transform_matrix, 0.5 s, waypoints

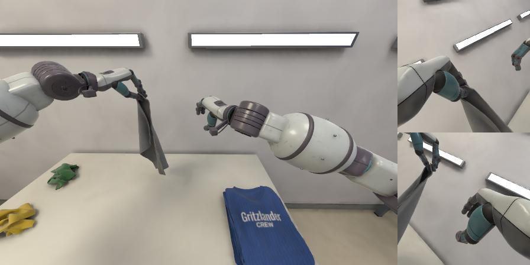R 711 -22 1282, 60 28 -75, 68 33 66, 57, tips 21 19 153, 30 97 154, 6 96 155. L 750 247 1379, 57 -35 -74, -63 39 -67, 0, tips 20 -49 153, 30 -64 155, 4 -62 155. Base. Head 0 30. Camera 172 -1 1525, 87 0 -50, 0 -100 0
right matrix: -0.430 0.677 0.597 0.711 0.903 0.326 0.280 -0.022 -0.005 0.660 -0.752 1.282; gripper: 0.057; thumb: 0.021 0.019 0.153; index: 0.030 0.097 0.154; middle: 0.006 0.096 0.155
left matrix: -0.527 -0.628 0.572 0.750 -0.850 0.390 -0.355 0.247 0.000 -0.673 -0.740 1.379; gripper: 0.000; thumb: 0.020 -0.049 0.153; index: 0.030 -0.064 0.155; middle: 0.004 -0.062 0.155
base: 0.000 0.000 0.000
head: 0.000 0.522

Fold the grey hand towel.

right matrix: -0.543 0.648 0.534 0.669 0.840 0.417 0.348 -0.064 0.003 0.637 -0.771 1.243; index: 0.030 0.097 0.155; middle: 0.006 0.097 0.155
left matrix: -0.476 -0.651 0.591 0.750 -0.879 0.356 -0.316 0.249 -0.005 -0.670 -0.742 1.398; thumb: 0.026 -0.086 0.136; index: 0.028 -0.036 0.142; middle: 0.007 -0.050 0.148
